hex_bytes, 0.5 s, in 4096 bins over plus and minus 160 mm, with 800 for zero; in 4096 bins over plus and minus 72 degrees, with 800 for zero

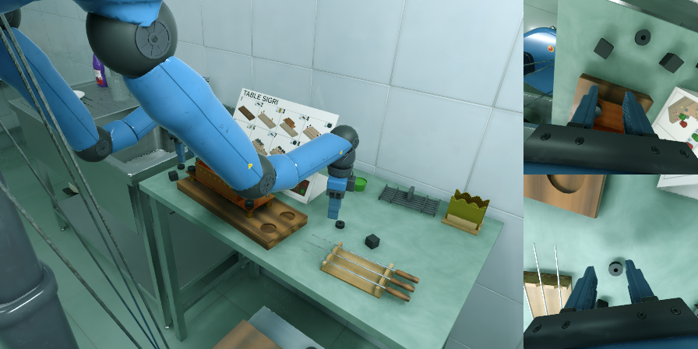R 209 639 872, -1 100 0, 31 0 95, 44. L -259 600 1133, 0 100 0, 58 0 81, 39. Base. Camera 704, 0 51 86, 100 0 0

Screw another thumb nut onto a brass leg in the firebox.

7278318378018017648768F388D84D80480138F959800800800
